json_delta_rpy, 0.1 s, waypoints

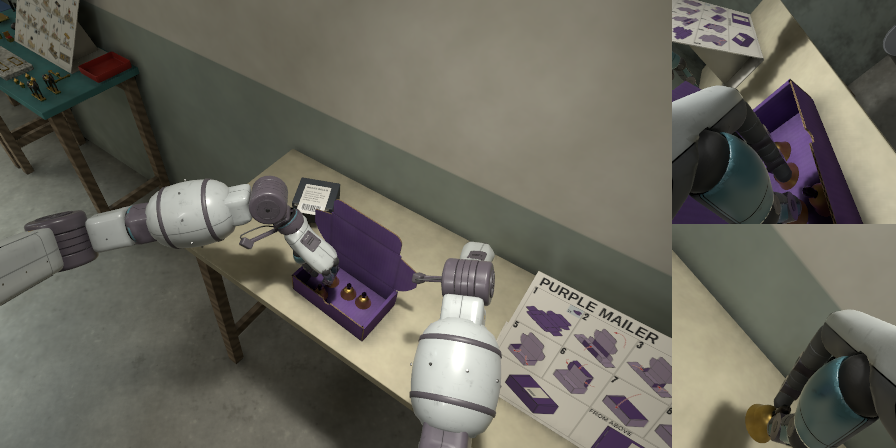R 909 -224 932, 24 -16 -96, 94 29 19, 0, tips 21 43 153, 25 69 155, 9 56 78. L 713 80 884, 21 3 -98, -14 99 0, 6, tips 21 -40 153, 24 -76 155, 9 -56 81. Base. Camera 224 -346 1809, 52 41 -75, 64 -76 3

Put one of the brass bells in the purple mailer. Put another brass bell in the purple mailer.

{"right": {"position": {"x": -104.0, "y": 13.9, "z": -1.8}, "rotation": {"roll": 0.1, "pitch": 0.8, "yaw": 18.0}, "thumb": {"thumb_x": 2.3, "thumb_y": 11.1, "thumb_z": -3.1}, "index": {"index_x": 1.6, "index_y": -10.0, "index_z": -3.3}, "middle": {"middle_x": 0.0, "middle_y": 0.0, "middle_z": -0.1}}, "left": {"position": {"x": -7.2, "y": 70.7, "z": 37.4}, "rotation": {"roll": -0.2, "pitch": 0.2, "yaw": 5.9}, "grip": 0.17, "thumb": {"thumb_x": 1.0, "thumb_y": 10.0, "thumb_z": 0.0}, "index": {"index_x": -1.0, "index_y": -10.0, "index_z": 0.0}, "middle": {"middle_x": 0.0, "middle_y": -0.2, "middle_z": 6.5}}, "base": {"forward": 0.0, "left": 0.1, "turn_left": 0.0}}
